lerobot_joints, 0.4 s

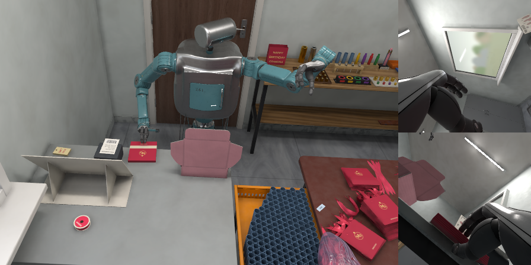R joints -26 34 -5 101 34 50 -6, 399 -336 791, 95 10 -31, 31 3 95, 25, tips 16 26 125, 21 65 126, 4 67 126. L joints 107 45 -26 62 88 -70 -58, 651 369 1356, 84 -12 -53, -27 76 -59, 65, tips 15 -7 124, 21 -87 126, 4 -87 126. Torso joints 235. Base. Camera 1774 -56 2041, -77 1 -64, -2 100 5
{"right_j1.pos": -26.1, "right_j2.pos": 33.7, "right_j3.pos": -4.8, "right_j4.pos": 100.7, "right_j5.pos": 34.0, "right_j6.pos": 49.7, "right_j7.pos": -6.2, "right_grip.pos": 26, "right_thumb_x.pos": 15.5, "right_thumb_y.pos": 25.6, "right_thumb_z.pos": 124.6, "right_index_x.pos": 20.8, "right_index_y.pos": 65.4, "right_index_z.pos": 125.7, "right_middle_x.pos": 3.7, "right_middle_y.pos": 66.7, "right_middle_z.pos": 125.7, "left_j1.pos": 107.0, "left_j2.pos": 44.8, "left_j3.pos": -26.2, "left_j4.pos": 62.0, "left_j5.pos": 88.0, "left_j6.pos": -70.0, "left_j7.pos": -58.1, "left_grip.pos": 67, "left_thumb_x.pos": 14.9, "left_thumb_y.pos": -7.0, "left_thumb_z.pos": 124.4, "left_index_x.pos": 21.5, "left_index_y.pos": -86.7, "left_index_z.pos": 125.8, "left_middle_x.pos": 3.7, "left_middle_y.pos": -87.0, "left_middle_z.pos": 125.5, "t1.pos": 235.1, "forward.pos": 0.0, "left.pos": 0.0, "turn_left.pos": 0.0}

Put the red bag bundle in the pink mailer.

{"right_j1.pos": -23.6, "right_j2.pos": 31.7, "right_j3.pos": -5.1, "right_j4.pos": 100.4, "right_j5.pos": 34.3, "right_j6.pos": 47.4, "right_j7.pos": -7.9, "right_grip.pos": 11, "right_thumb_x.pos": 15.1, "right_thumb_y.pos": 33.5, "right_thumb_z.pos": 124.7, "right_index_x.pos": 20.8, "right_index_y.pos": 58.7, "right_index_z.pos": 125.8, "right_middle_x.pos": 3.7, "right_middle_y.pos": 59.1, "right_middle_z.pos": 125.6, "left_j1.pos": 107.0, "left_j2.pos": 44.8, "left_j3.pos": -26.2, "left_j4.pos": 61.9, "left_j5.pos": 88.0, "left_j6.pos": -69.9, "left_j7.pos": -58.1, "left_grip.pos": 67, "left_thumb_x.pos": 15.3, "left_thumb_y.pos": -7.3, "left_thumb_z.pos": 124.4, "left_index_x.pos": 21.4, "left_index_y.pos": -86.9, "left_index_z.pos": 125.8, "left_middle_x.pos": 3.7, "left_middle_y.pos": -87.2, "left_middle_z.pos": 125.6, "t1.pos": 235.1, "forward.pos": 0.1, "left.pos": 0.0, "turn_left.pos": 0.0}
